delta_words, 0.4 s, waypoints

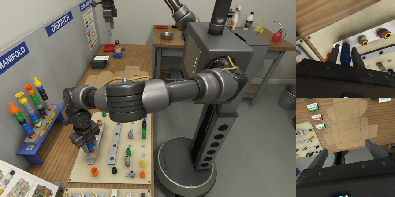R -215 331 1015, 0 100 0, -4 0 100, 110. L -249 656 426, 0 100 0, 59 0 81, 36. Base. Camera 726, 1 65 76, 100 -2 0

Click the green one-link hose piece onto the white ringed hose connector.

R right 0 L right 1 up 53 away 1 ccw 3 B500500500
